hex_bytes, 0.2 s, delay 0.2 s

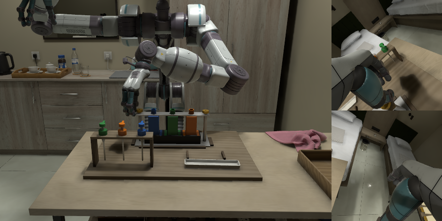R -534 14 1272, 0 100 0, -44 0 -90, 119, tips 21 -14 152, 30 130 154, 6 130 155. L -137 364 1124, 1 100 0, 28 0 96, 24, tips 25 -41 152, 33 -85 155, 9 -85 154. Base. Camera 535, 0 31 95, 100 0 0

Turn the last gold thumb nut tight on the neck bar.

80080080080080080000080080080080080080080080080076073C7FE800800800ADB80083B8038008008008008008007FA802802
